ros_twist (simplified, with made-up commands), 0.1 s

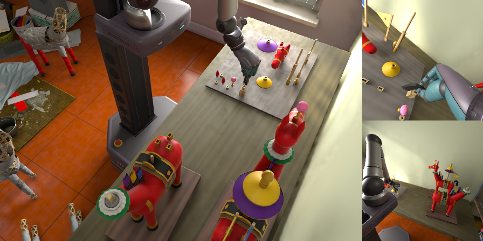R 406 212 799, 6 -3 -100, 99 9 5, 0, tips 15 35 124, 16 54 126, 6 45 66, -10 41 59, -22 41 53. Base. Camera 734 -622 1672, -37 45 -81, 77 63 0

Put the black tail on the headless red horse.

twist: {linear: {x: 0.000, y: -0.132, z: 0.179}, angular: {x: -0.01, y: 0.01, z: 0.39}}
gripper: {position: 0.000}
thumb: {thumb_x: 0.000, thumb_y: 0.000, thumb_z: 0.000}
index: {index_x: 0.000, index_y: 0.000, index_z: 0.000}
middle: {middle_x: 0.000, middle_y: 0.000, middle_z: 0.000}
ring: {ring_x: 0.000, ring_y: 0.000, ring_z: 0.000}
little: {little_x: 0.000, little_y: 0.000, little_z: 0.000}
cmd_vel: {linear: {x: 0.000, y: 0.000}, angular: {z: 0.00}}
